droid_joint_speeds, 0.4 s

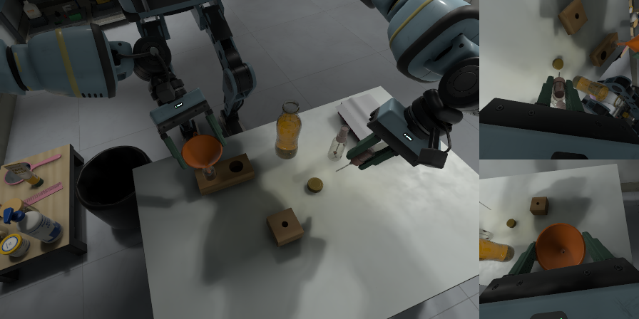R joints 114 34 -112 124 12 -73 -83, 519 -88 134, 68 17 -71, 25 -97 0, 87. L joints 103 20 -52 41 82 -94 -39, 659 201 128, -23 -45 -86, -73 -51 46, 23. Torso joints 162. Base. Camera 862 -95 565, -56 14 -82, 35 93 -8

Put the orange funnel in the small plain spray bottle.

[-0.02, 0.00, -0.01, -0.02, -0.02, 0.01, 0.01, 0.22, 0.00, 0.00, 0.00, 0.00, 0.00, 0.00, 0.00, 0.88, 0.000, 0.000, 0.000, 0.000]
